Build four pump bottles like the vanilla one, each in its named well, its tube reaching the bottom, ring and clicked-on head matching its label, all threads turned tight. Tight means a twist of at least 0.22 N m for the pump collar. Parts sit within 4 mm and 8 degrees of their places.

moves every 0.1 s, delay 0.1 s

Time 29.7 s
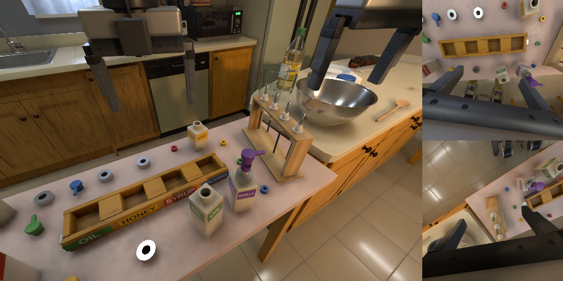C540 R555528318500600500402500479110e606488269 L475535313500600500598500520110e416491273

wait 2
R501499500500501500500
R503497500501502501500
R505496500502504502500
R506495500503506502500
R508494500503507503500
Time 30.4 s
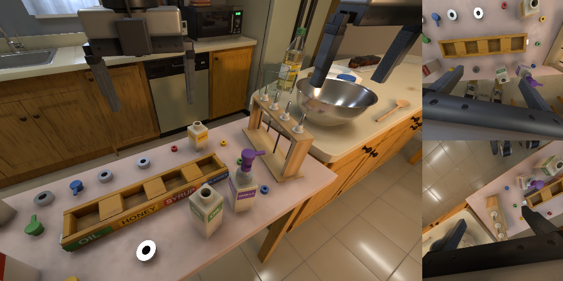C540 R556527318498600501402499482110e607488267 L475535313500600500598500520110e416491273

R509492500503508504500e508503489
R511491500504509505500e508503487
R512490499504510505500e510506486
R513490499504511506500e511510487
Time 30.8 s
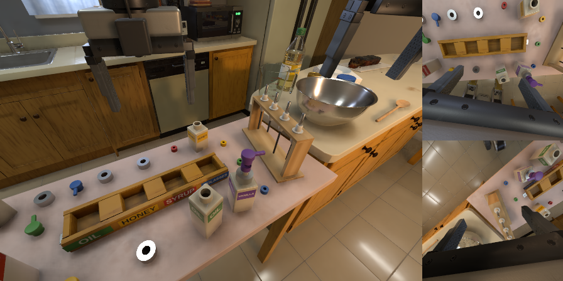C540 R560524318493600507400494494110e610490263 L475535313500600500598500520110e416491273

R514489499505513507500e512511486
R514489498505514508500e513514486
R514489497505513509500e513515486
R514490498504514510500e512517487
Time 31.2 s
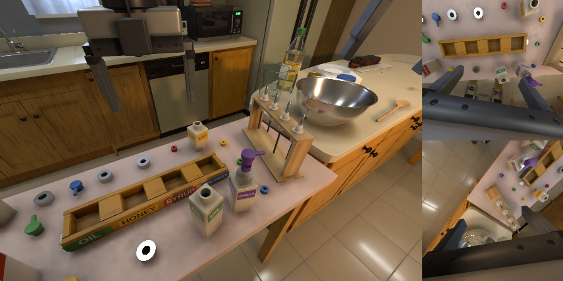C540 R566519317485598516402483512110e615495257 L475535313500600500598500520110e416491273

R514491498503514512500e512519488
R514493498503514513500e511521490
R513495499502515513500e511524492
R512499500499515513500e509524495
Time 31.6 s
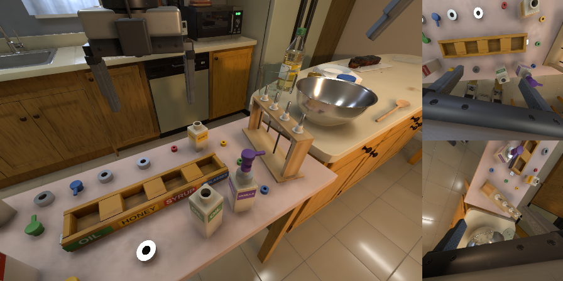C540 R572516316473593526411465530110e621504252 L475535313500600500598500520110e416491273

R512503502497514514500e508525497
R510508504495514514500e507526500
R508512505492514514500e505525504
R504516507490513513500e503524507
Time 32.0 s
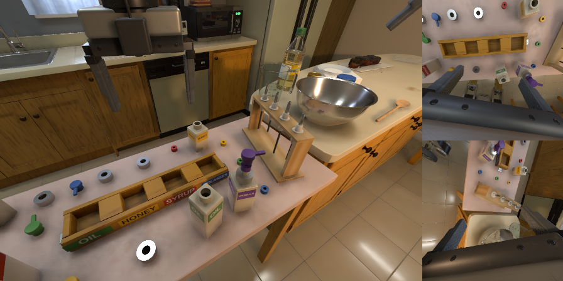C540 R577516317460586530429450549110e624515251 L475535313500600500598500520110e416491273

R500519509488512512500e501521511
R497521510487511511500
R493520510486510510500e498519514
R489519510486509509500e497518516
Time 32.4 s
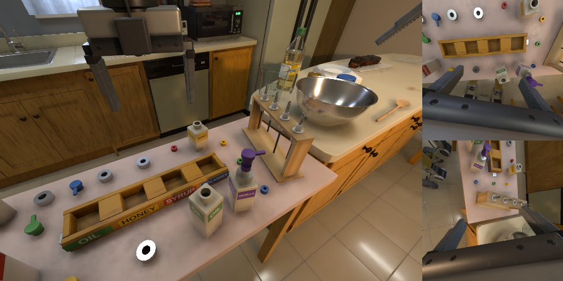C540 R577524321449583524450449570110e625524255 L475535313500600500598500520110e416491273

R485518510486507507500e495514519 Le500499499
R481517510486506505500e493511522
R477515511485507504500e491507526 Le500499499
R476513511485506501500e490502525 Le500499499
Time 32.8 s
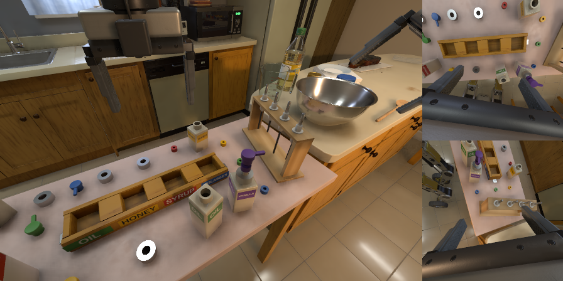C540 R572532325442580514464459584110e623531263 L475535313500600500598500520110e416491273

R477511509487505499500e490498523 Le500500499
R476509508488505497500e489495523 Le501500500
R477507508488506495500e488492522 Le500500500
R479505507489506494500e487489520
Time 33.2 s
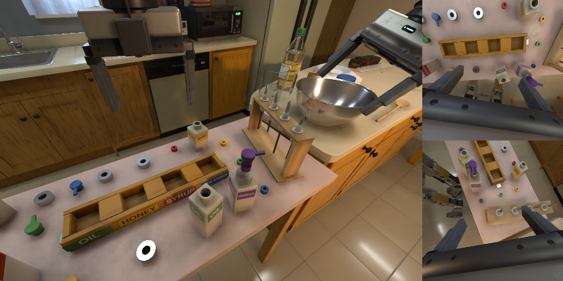C540 R561537329443582502471478593110e618531273 L475535313500600500598500520110e416491273

R481504505491506492500e488488518
R483503505492507491500e488485516
R485502505493507490500e488481514
R489501505494508489500e488480512
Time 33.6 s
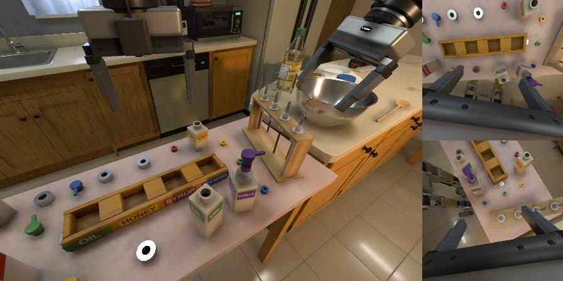C540 R553539332453588494479495598110e613525282 L475535313500600500598500520110e416491273

R492499504496509489500e489479509
R495498504497509489500e490478506
R497497504497510489500e490478505
R500497504498510489500e490479504
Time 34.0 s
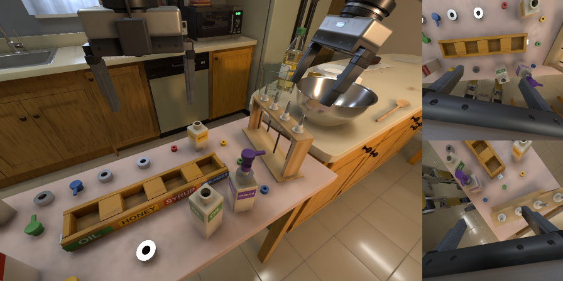C540 R549538334467594493491505600110e608516286 L475535313500600500598500520110e416491273

R502496504499510489500e491481502
R503495504500510490500e491480500
R504494504501510490500e492480498
R506493503501510491500e494482497
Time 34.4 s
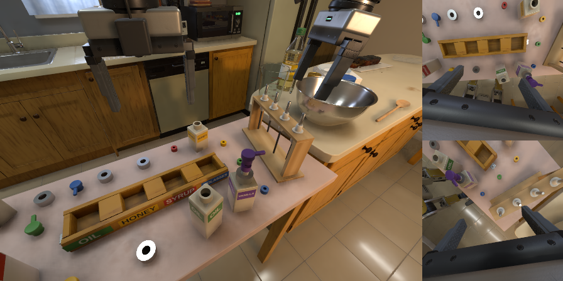C540 R550537335481598494508507599110e604507287 L475535313500600500598500520110e416491273

R507494503501509492500e495485497
R507495503501508493500e495487497
R506495502501507494500e496488496
R505494501502506495500e497490496
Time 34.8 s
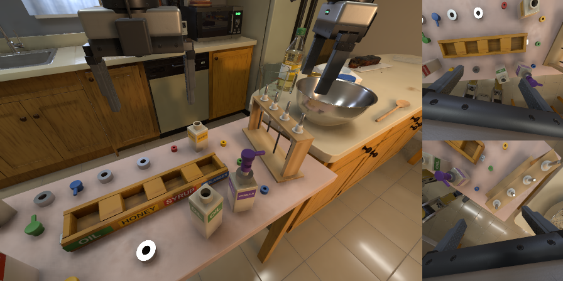C540 R552534337493600498522504597110e601500286 L475535313500600500598500520110e416491273

R505495501502505496500e497492497
R504497501501504497500e498494498
R503498501500503498500e498495499
hold
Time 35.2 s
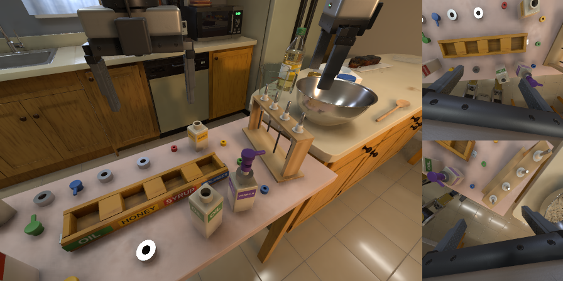C540 R554532337499600500530500595110e600496285 L475535313500600500598500520110e416491273

hold
hold
L495508499500498500462
L487516498500496500500
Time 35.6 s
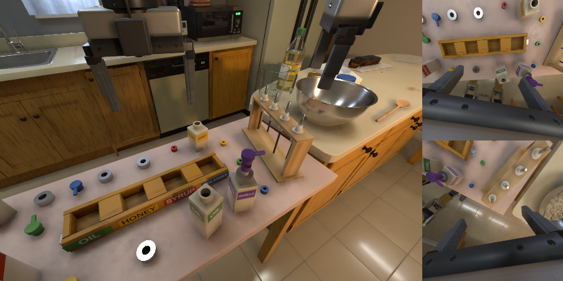C540 R555532337500600500531500595110e600496284 L475535313500600500598500520110e416491273

L473521496500492500500
L460522494500488500500
L452520493500486500500
L448517493500485500500
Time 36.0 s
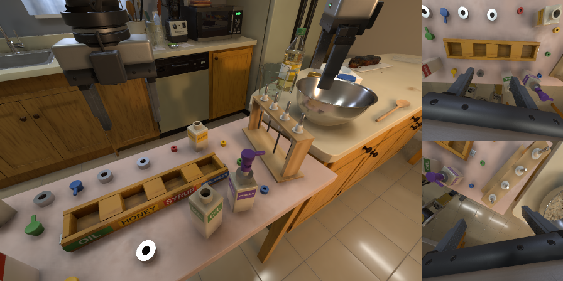C540 R555532337500600500531500595110e600496284 L462544311500600500594500534072e406495269

L447515493500484500500
L447514492499484500500
L447513492499484500500e471512470
L447512492500484501500e474511469
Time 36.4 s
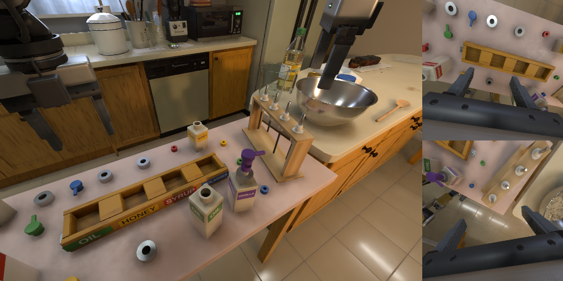C540 R555532337500600500531500595110e600496284 L439551308501600500584499555072e390501258

L448511492500484501500e476513469
L447512493500484500500e479515471
R500500500 L447512493500484500500e482515471
L447512492500484501500
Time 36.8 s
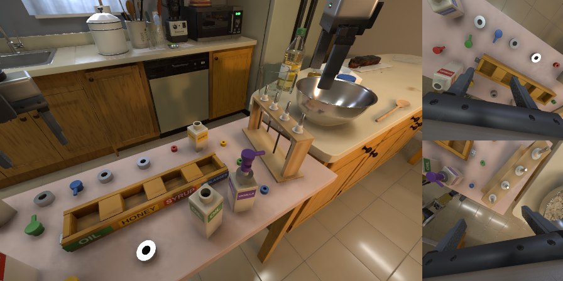C540 R555532337500600500531500595110e600496284 L416556305501600500568499573072e379507245

L447511493500484501500
L446512493500484500500
L447513492500484500500
L448514492500484500500
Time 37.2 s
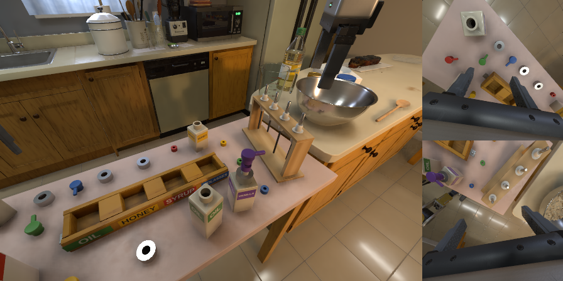C540 R555532337500600500531500595110e600496284 L393561301501600500548499588072e373514234

L450515493500485501500
L454517494500486501500e497506489
L468517496500490501500
L482514498500495500500
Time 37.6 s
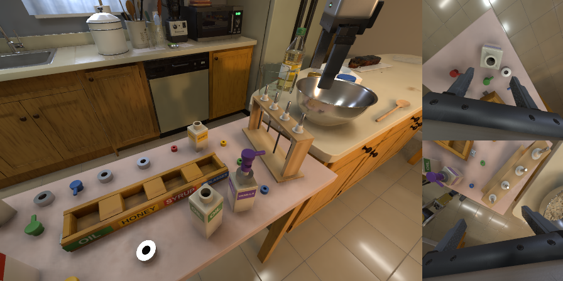C540 R555532337500600500531500595110e600496284 L373568299500600500528500596072e371519227

L493509499500498500500
L498503500
L500500500
hold
L500501500
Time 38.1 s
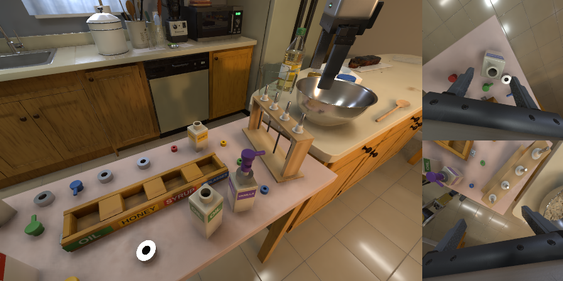C540 R555532337500600500531500595110e600496284 L370571298500600500525500597072e370520226

L501508500
L501517500
L500527500
L500533500
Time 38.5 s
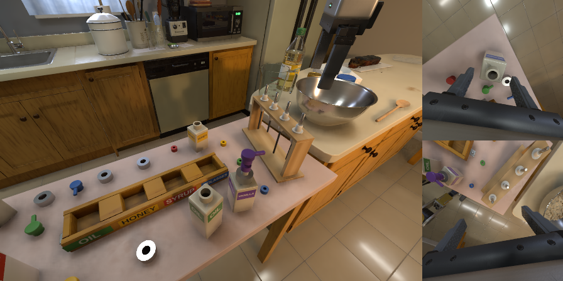C540 R555532337500600500531500595110e600496284 L370576298500600500525500597072e370521226

L500530500
L500521500
L500511500
L500505500500500500476
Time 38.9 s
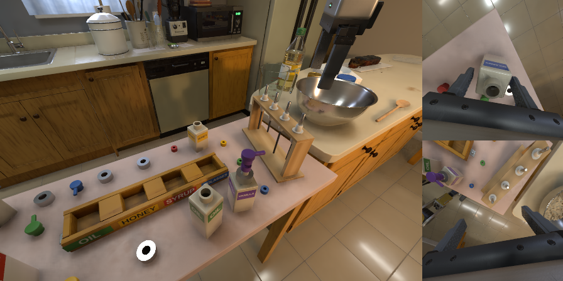C540 R555532337500600500531500595110e600496284 L370587298500600500525500597072e370524226

L500501500
L500498500
L500498500500500500494
hold
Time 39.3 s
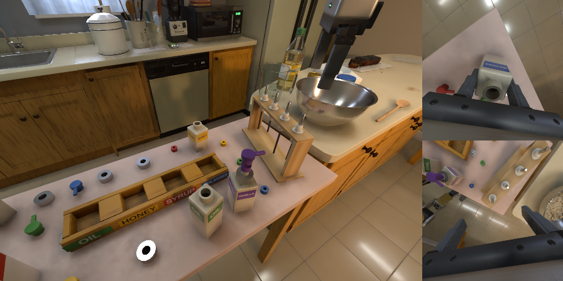C540 R555532337500600500531500595110e600496284 L370588298500600500525500597052e370524226

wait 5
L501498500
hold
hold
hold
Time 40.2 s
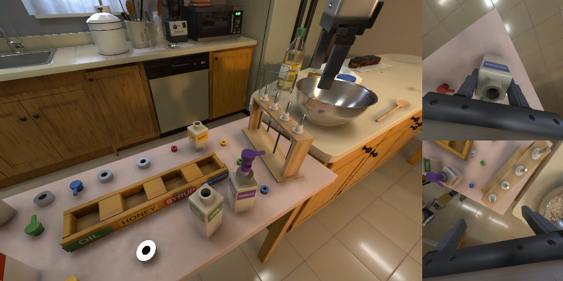C540 R555532337500600500531500595110e600496284 L370587298500600500525500597052e370524226

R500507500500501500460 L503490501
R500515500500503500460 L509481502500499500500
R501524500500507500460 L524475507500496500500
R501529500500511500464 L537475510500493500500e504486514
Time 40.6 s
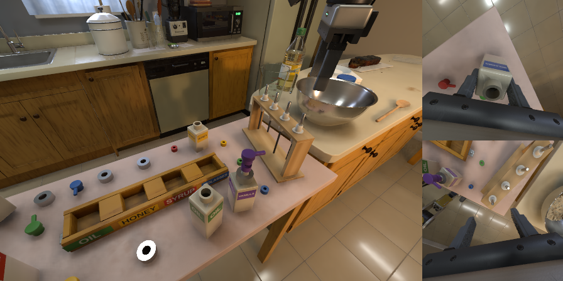C540 R555536337500600500534500594067e601497285 L373582299500600500524500597052e370523226

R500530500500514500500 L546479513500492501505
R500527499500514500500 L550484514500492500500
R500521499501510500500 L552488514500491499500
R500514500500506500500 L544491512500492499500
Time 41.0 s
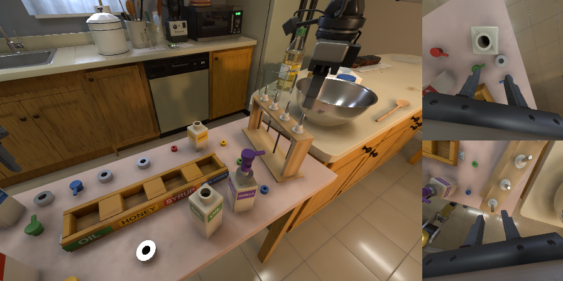C540 R555548337500600500552500586034e603501285 L393574304500600500512500599048e372518234

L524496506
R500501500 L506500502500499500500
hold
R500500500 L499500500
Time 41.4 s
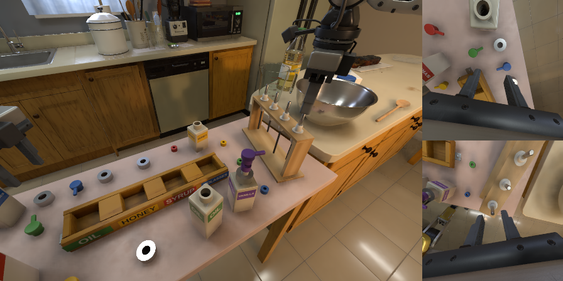C540 R555551337500600500555500584034e604503285 L402572307500600500507500600048e375515240

L500500500500500500524
R500500500 L495499498500499500500
L487498496500498500500
L475496492500496500500
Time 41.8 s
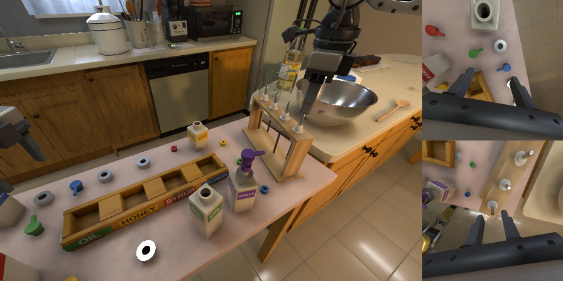C540 R555551337500600500555500584034e604503285 L400572306500600500506500600072e374515239

L463494489500494500500
L457495487500492500500
L456496486500492500500
L463499489500494500500
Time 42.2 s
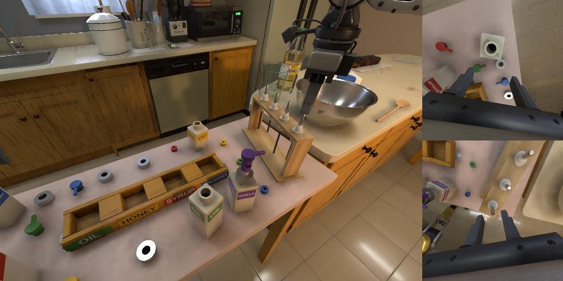C540 R555551337500600500555500584034e604503285 L384570302500600500496500600072e372518232

L476504493500496500500
L488505496
hold
L499500500
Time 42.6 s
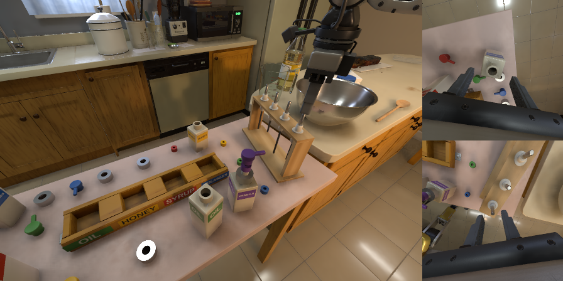C540 R555551337500600500555500584034e604503285 L375571299500600500491500600072e371520227

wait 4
L500501500
hold
hold
L500502500
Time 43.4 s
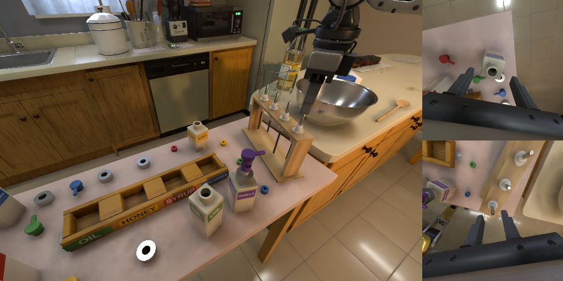C540 R555551337500600500555500584034e604503285 L375571299500600500491500600072e371520227

L500508500500499500500
L500517500
L500528500
L500533500e500503502
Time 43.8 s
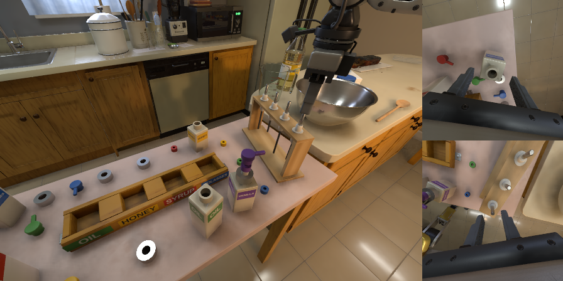C540 R555551337500600500555500584034e604503285 L375575299500600500491500600072e370521227

L500529500
L500520500
L500512500
L500506500500500500476
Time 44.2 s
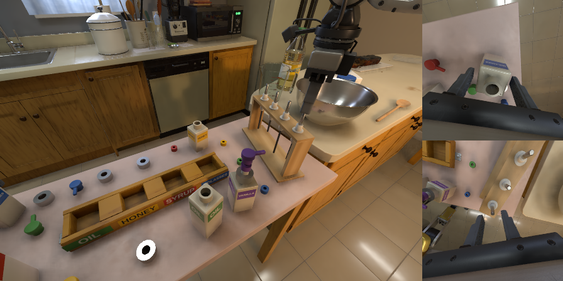C540 R555550337500600500555500584034e604502285 L375586299500600500491500600072e370523227

L500501500
L500498500
hold
L500498500500500500494
hold
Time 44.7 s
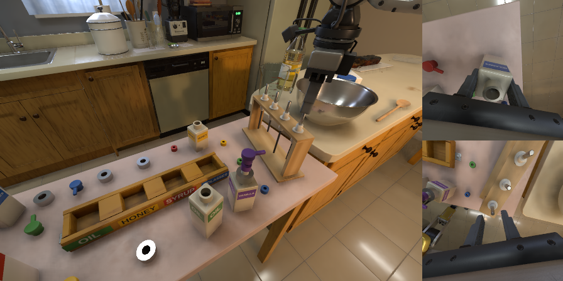C540 R555550337500600500555500584034e604502285 L375587299500600500491500600052e370523227

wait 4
L500498500
hold
hold
hold
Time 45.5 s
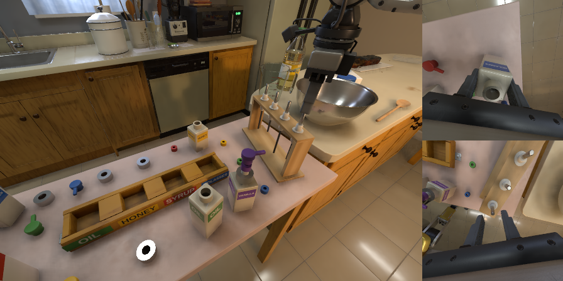C540 R555550337500600500555500584034e604502285 L375587299500600500491500600052e370523227

R500499500500506500500 L504491501
R500497500500511500500 L509482502500499500500
R501497500500514500500 L522476507500498500500
R501499500500514500500 L535475510500497500500
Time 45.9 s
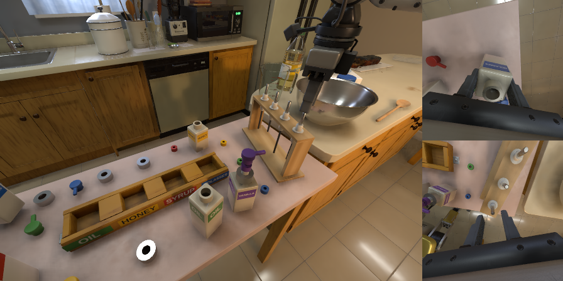C540 R555550337500600500563500578034e604502285 L378582299500600500489500599052e370522228

R501503501500511500500 L544477513500496500500
R500506500500508500500 L548482514500495500500
L549486514500495500500
L550489514500495500500e512485528
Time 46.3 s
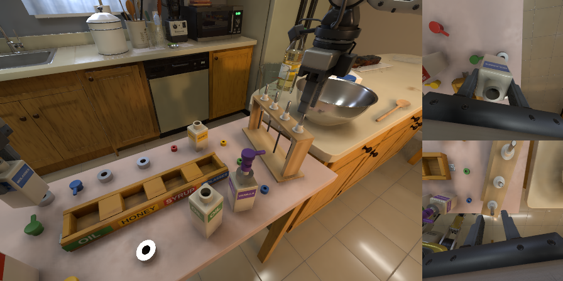C540 R555551337500600500574500567034e604502285 L397574305500600500483500599052e373518235

L551491514500495499500e515484530
L551492515500495500500e518485532
L551494515500495500500e520488532
L551495514500495500500e523489533
